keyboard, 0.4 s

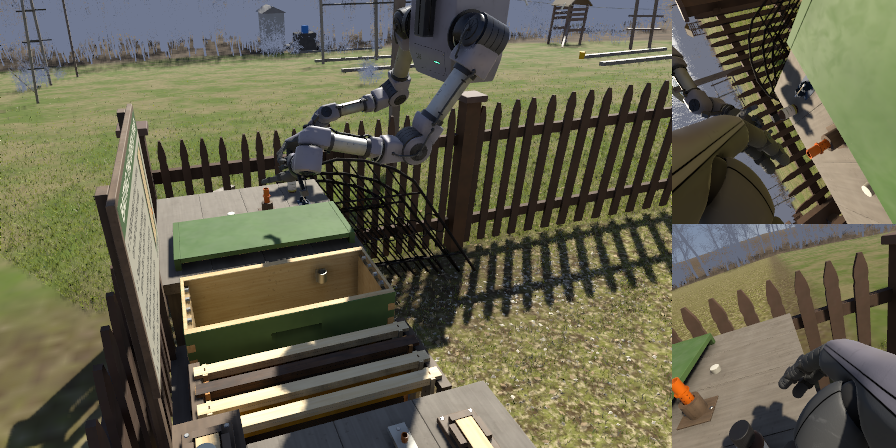R -172 676 1811, -1 63 -77, -100 6 6, 83, tips 15 -2 124, 25 95 126, 5 97 125, -11 40 66, -27 37 60. L -194 586 1408, -85 40 34, -45 -23 -86, 83, tips 15 2 124, 25 -95 126, 5 -96 125, -11 -40 66, -27 -37 60. Base. Camera 783, 0 47 88, 100 1 0

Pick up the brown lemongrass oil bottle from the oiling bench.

R> d4 f34 s5 k15 e4 j3 x22 thumb 0 6 0 index 0 -4 0 middle 0 -5 0 L> x31 thumb 0 -13 0 index -1 13 0 middle 0 14 0
